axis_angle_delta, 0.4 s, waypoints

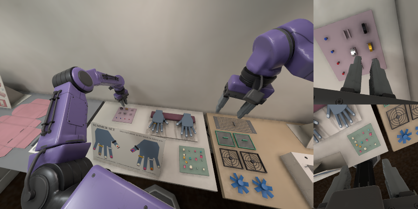R 446 -111 420, 0 0 -100, 0 -100 0, 60. L 555 502 97, 0 -1 -100, 97 -24 0, 18. Base. Camera 123 32 705, 63 27 -73, 40 -92 0

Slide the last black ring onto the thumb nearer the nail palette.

right rotation: -0.18 -0.95 0.26 0.3
left position: -0.3 6.1 -3.4; rotation: 0.00 0.01 1.00 27.8
base: 0.0 0.0 0.0
